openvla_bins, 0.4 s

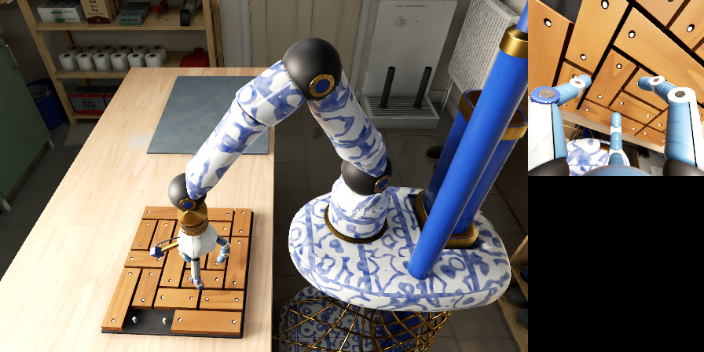R -146 215 898, 1 73 68, 3 -68 73, 75, tips 0 -48 147, 38 22 146, -38 22 146. Base. Camera 822, -1 -73 -68

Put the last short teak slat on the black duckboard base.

124 80 169 129 104 107 144 128 129 127 128 128 128 128 128 128 128 128 128
